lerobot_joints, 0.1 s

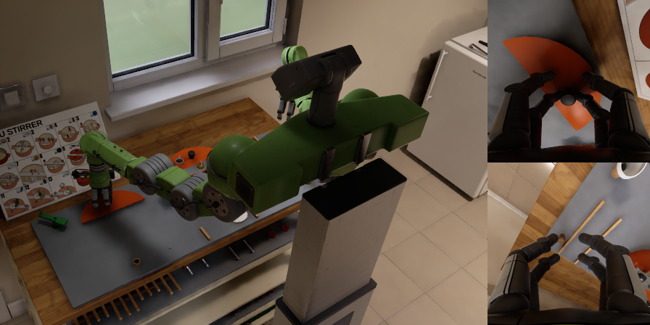R joints 22 25 65 20 124 143 -27, 582 -402 201, 0 0 -100, -63 78 0, 30, tips 19 -23 147, 18 23 147, -18 23 147, -18 -23 147. L joints 13 50 17 17 148 103 -75, 663 331 41, -2 0 -100, 86 -50 -2, 40, tips 18 28 146, 18 -28 147, -18 -16 148, -18 15 148. Torso joints 732. Base. Camera -630 735 1367, 60 -47 -65, -57 -82 7
{"right_j1.pos": 22.5, "right_j2.pos": 24.9, "right_j3.pos": 65.1, "right_j4.pos": 20.5, "right_j5.pos": 124.3, "right_j6.pos": 142.7, "right_j7.pos": -27.5, "right_grip.pos": 24, "right_thumb_x.pos": 18.8, "right_thumb_y.pos": -23.1, "right_thumb_z.pos": 147.0, "right_index_x.pos": 18.4, "right_index_y.pos": 23.2, "right_index_z.pos": 146.8, "right_middle_x.pos": -18.4, "right_middle_y.pos": 22.9, "right_middle_z.pos": 146.5, "right_ring_x.pos": -18.4, "right_ring_y.pos": -23.3, "right_ring_z.pos": 146.7, "left_j1.pos": 12.9, "left_j2.pos": 50.5, "left_j3.pos": 17.0, "left_j4.pos": 17.0, "left_j5.pos": 147.5, "left_j6.pos": 103.2, "left_j7.pos": -75.4, "left_grip.pos": 32, "left_thumb_x.pos": 18.4, "left_thumb_y.pos": 27.8, "left_thumb_z.pos": 146.5, "left_index_x.pos": 18.4, "left_index_y.pos": -28.0, "left_index_z.pos": 146.7, "left_middle_x.pos": -18.4, "left_middle_y.pos": -16.0, "left_middle_z.pos": 148.4, "left_ring_x.pos": -18.4, "left_ring_y.pos": 15.2, "left_ring_z.pos": 148.2, "t1.pos": 731.6, "forward.pos": 0.0, "left.pos": 0.0, "turn_left.pos": 0.0}

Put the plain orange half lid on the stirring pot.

{"right_j1.pos": 22.5, "right_j2.pos": 24.9, "right_j3.pos": 65.1, "right_j4.pos": 20.5, "right_j5.pos": 124.3, "right_j6.pos": 142.7, "right_j7.pos": -27.5, "right_grip.pos": 24, "right_thumb_x.pos": 18.8, "right_thumb_y.pos": -23.1, "right_thumb_z.pos": 147.1, "right_index_x.pos": 18.4, "right_index_y.pos": 23.1, "right_index_z.pos": 146.9, "right_middle_x.pos": -18.4, "right_middle_y.pos": 23.0, "right_middle_z.pos": 146.5, "right_ring_x.pos": -18.4, "right_ring_y.pos": -23.8, "right_ring_z.pos": 146.4, "left_j1.pos": 12.9, "left_j2.pos": 50.5, "left_j3.pos": 17.1, "left_j4.pos": 17.0, "left_j5.pos": 147.5, "left_j6.pos": 103.2, "left_j7.pos": -75.4, "left_grip.pos": 32, "left_thumb_x.pos": 18.4, "left_thumb_y.pos": 27.8, "left_thumb_z.pos": 146.4, "left_index_x.pos": 18.4, "left_index_y.pos": -28.3, "left_index_z.pos": 146.7, "left_middle_x.pos": -18.4, "left_middle_y.pos": -2.4, "left_middle_z.pos": 144.3, "left_ring_x.pos": -18.4, "left_ring_y.pos": 3.2, "left_ring_z.pos": 144.2, "t1.pos": 731.6, "forward.pos": -0.2, "left.pos": 0.1, "turn_left.pos": 0.0}
